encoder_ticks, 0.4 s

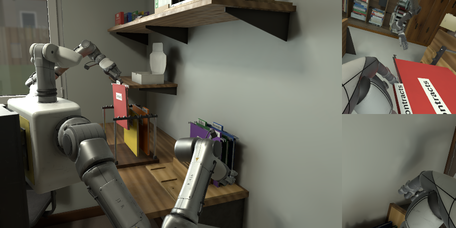R joints -2 54 27 129 -128 77 -37, 539 -403 214, 85 49 -18, 23 -66 -71, 104, tips 9 -10 133, 25 112 135, 7 113 135, -11 113 131. L joints 59 90 -18 96 138 -80 -79, 575 377 445, 56 -26 -79, 26 96 -13, 54, tips 11 -2 134, 16 -97 136, 7 -49 68, -11 -47 60. Torso joints 740. Base. Camera -285 -1010 619, 66 72 -22, 74 -67 2
2022,2660,2355,3519,595,2920,1622,104,9,-10,133,25,112,135,7,113,135,-11,113,131,2723,3069,1846,3145,3621,1142,1153,54,11,-2,134,16,-97,136,7,-49,68,-11,-47,60,740,0,0,2048

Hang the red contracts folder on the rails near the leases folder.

2021,2659,2354,3519,594,2919,1621,104,9,-10,133,25,112,135,7,113,135,-11,113,131,2580,3112,1842,3267,3609,1277,1084,39,12,-34,132,18,-66,133,7,-49,68,-11,-47,60,741,0,0,2048
